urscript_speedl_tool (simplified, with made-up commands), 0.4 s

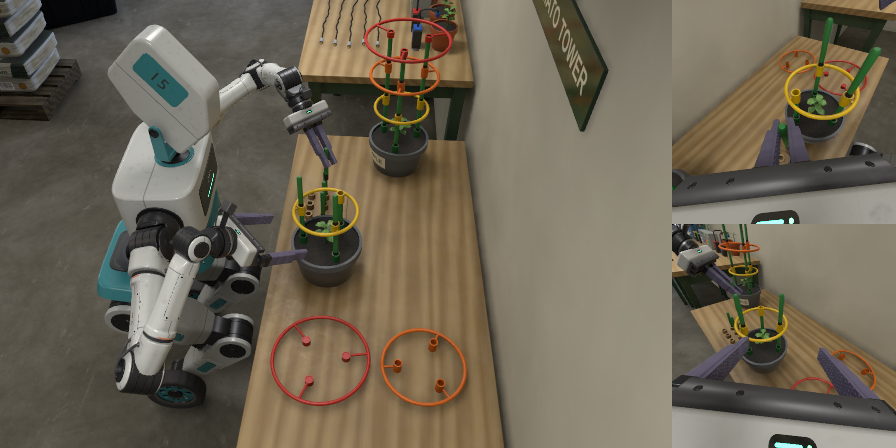R -129 989 885, 65 52 55, 62 5 -78, 128. L -24 1046 1222, 44 70 -57, -79 0 -61, 13. Base. Camera 1333, 0 73 68, 100 1 0

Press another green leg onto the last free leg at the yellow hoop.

right: speedl(in_tool([0.000, 0.000, 0.000, 0.00, 0.00, 0.00]), a=5)
right: rq_move(0)
left: speedl(in_tool([0.220, -0.042, 0.008, 0.26, 0.00, -0.26]), a=5)
left: rq_move(255)
set_base([0.000, 0.000, 0.000])
